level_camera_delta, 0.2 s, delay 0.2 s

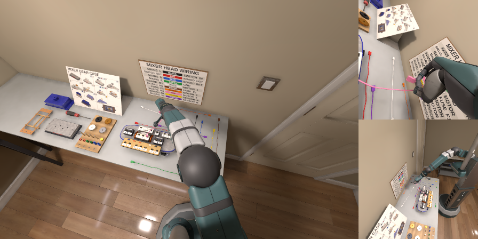R -98 714 515, 8 95 29, -49 -22 84, 0, tips 15 43 108, 19 52 110, 7 46 62. Base. Head 82 58. Camera 930, 0 85 53, 100 0 0

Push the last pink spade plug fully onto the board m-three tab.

R573500459510498490500t507522482i506478480m500500500
